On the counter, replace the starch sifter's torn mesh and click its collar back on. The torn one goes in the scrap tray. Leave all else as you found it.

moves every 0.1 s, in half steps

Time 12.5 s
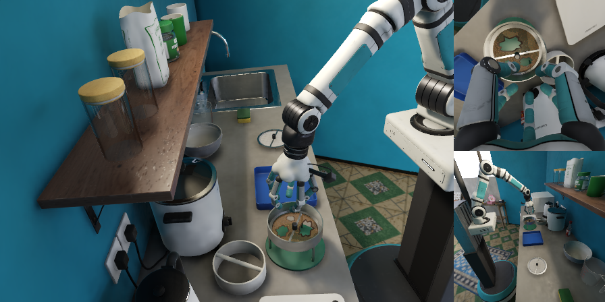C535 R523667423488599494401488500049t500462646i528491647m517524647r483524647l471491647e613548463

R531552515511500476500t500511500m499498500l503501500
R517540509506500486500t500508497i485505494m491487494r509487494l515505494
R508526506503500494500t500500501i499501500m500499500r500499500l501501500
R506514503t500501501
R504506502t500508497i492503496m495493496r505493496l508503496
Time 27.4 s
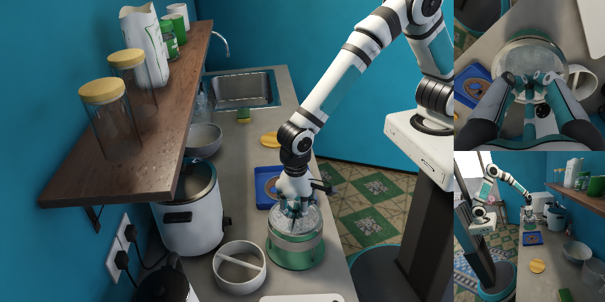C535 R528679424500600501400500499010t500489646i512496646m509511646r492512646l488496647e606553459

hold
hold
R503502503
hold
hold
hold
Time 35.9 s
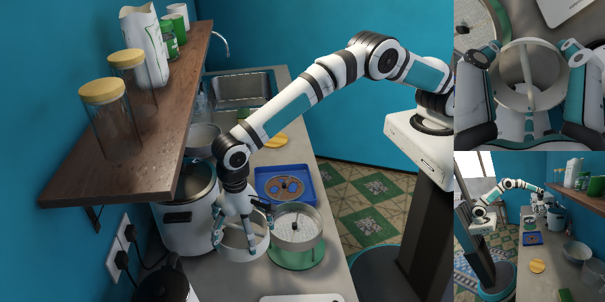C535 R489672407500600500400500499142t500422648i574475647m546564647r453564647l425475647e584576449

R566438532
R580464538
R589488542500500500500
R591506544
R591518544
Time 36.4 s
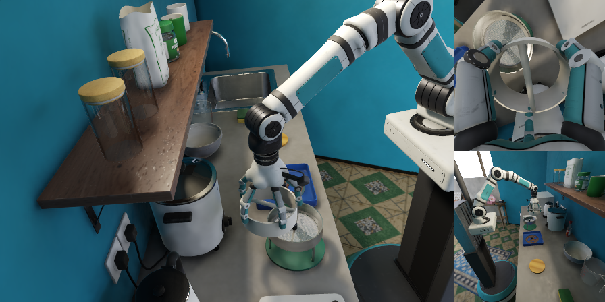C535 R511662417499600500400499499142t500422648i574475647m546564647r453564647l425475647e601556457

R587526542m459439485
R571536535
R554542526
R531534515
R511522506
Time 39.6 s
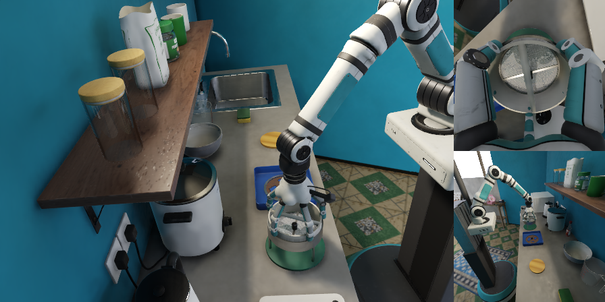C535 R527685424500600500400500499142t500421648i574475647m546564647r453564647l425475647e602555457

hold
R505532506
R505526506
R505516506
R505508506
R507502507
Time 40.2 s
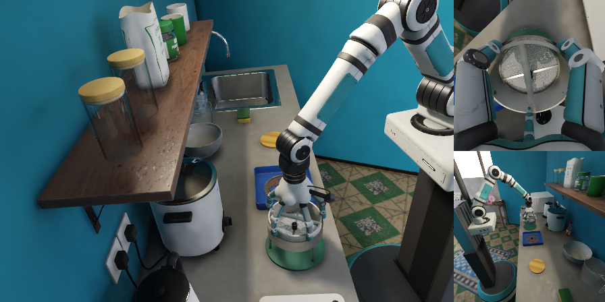C535 R527685424501600500400501499142t500421648i574475647m546564647r453564647l425475647e602555458

R507496507
hold
hold
R505500506t500525502i462513500m477468500r523468500l538512500
R505502506t500499500i500500501m500500501r500499500l500500501
Ri501500500m500501500r499500500l499500500
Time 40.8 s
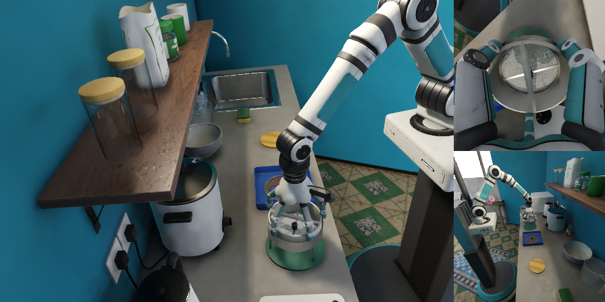C535 R527685424501600500400501499144t500421648i576475647m547565647r453565647l425476647e603555458

R505500506r499500500
R504488504t500500501i499500500m499499500
R504474504t500499500i499499501m499499501r500500501l499499500
R504452504497500506500t500495500i503499501m501502501r498503501l495498500
R504438504493500513500t500491499i507498501m504505501r495507501l492497500
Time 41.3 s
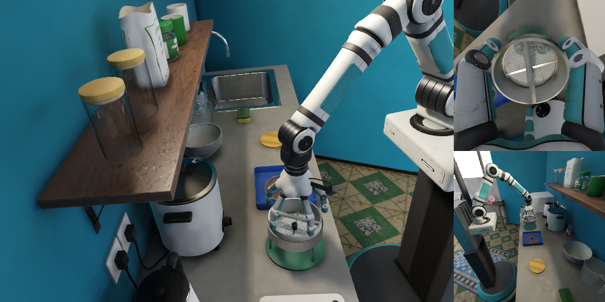C535 R528677425497600499400497499153t500416648i580473647m549569647r450568647l420474647e607552460

R507436504490500521500t500492499i507498500m504505500r496505500
R511442506488500528500l496499499
R517446506486500529500
R521448510485500531500
R527452513485500531500
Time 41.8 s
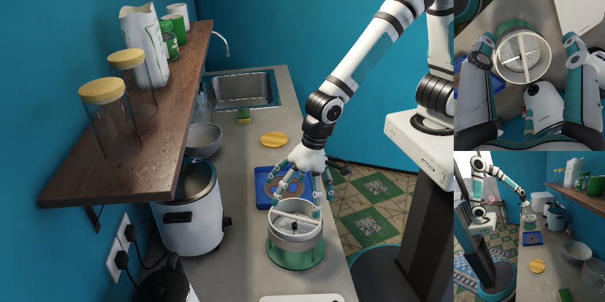C535 R530661426471595486404471501158t500410647i586472647m553573647r447572647l415472646e627542469

R532454516485500531500
R536456518485500531500
R538458519486500529500
R538464517488500525500
R535470514490500521500
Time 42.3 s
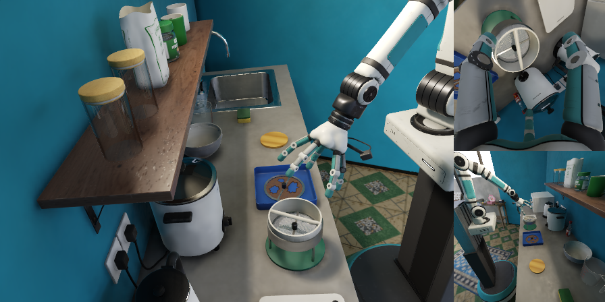C535 R539650430447581475416447507158t500410647i586472647m553573647r447572647l415472646e650538480

R525478509493500515500
R517486503495500510500
R511494500
R507498499499500501500
hold
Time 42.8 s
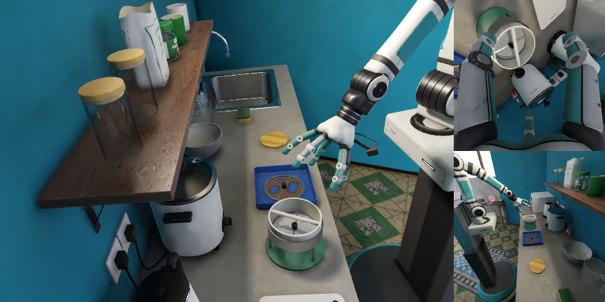C535 R541647431442577472419442508158t500410647i586472647m553573647r447572647l415472646e658538483

hold
hold
hold
hold
hold
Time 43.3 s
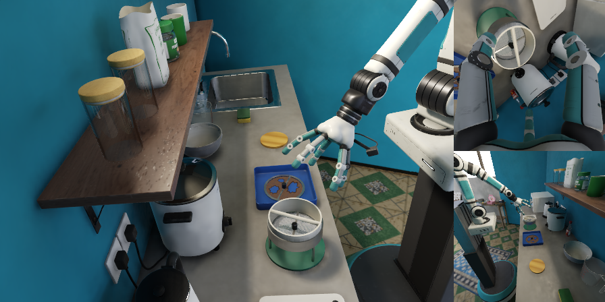C535 R541647431442577472419442508158t500410647i586472647m553573647r447572647l415472646e657538483

hold
hold
hold
hold
hold
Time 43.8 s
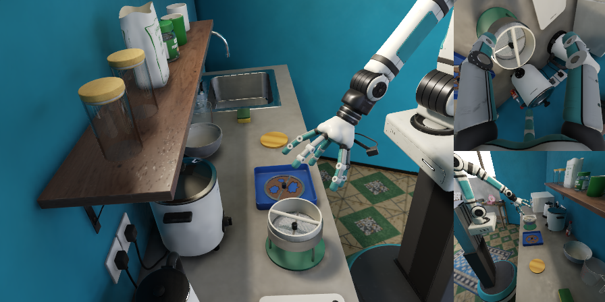C535 R541647431442577472419442508158t500410647i586472647m553573647r447572647l415472646e657538483

done
